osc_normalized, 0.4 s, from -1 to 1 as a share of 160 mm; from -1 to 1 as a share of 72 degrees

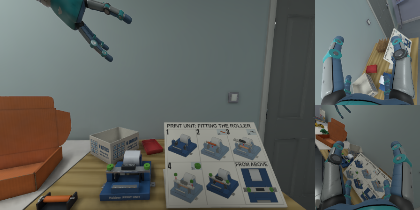R 428 -168 422, 40 91 -7, 85 -40 -36, 126, tips 0 -73 123, 72 0 123, 0 72 123, -72 0 123. L 387 292 541, 89 -34 -29, -31 -94 13, 126, tips 0 73 123, 73 0 123, 0 -73 123, -73 0 123. Base. Head 26 5. Camera 157 41 370, 89 44 -9, 44 -90 0

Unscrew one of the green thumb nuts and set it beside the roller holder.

[0.000, 0.000, 0.000, 0.000, 0.000, 0.000, -1.00, 0.000, 0.000, 0.000, 0.000, 0.000, 0.000, 0.000, 0.000, 0.000, 0.000, 0.000, 0.000, -0.004, 0.005, 0.004, 0.000, 0.000, 0.000, -1.00, 0.000, 0.000, 0.000, 0.000, 0.000, 0.000, 0.000, 0.000, 0.000, 0.000, 0.000, 0.000, 0.020, 0.018, -0.070, 0.000, 0.000]
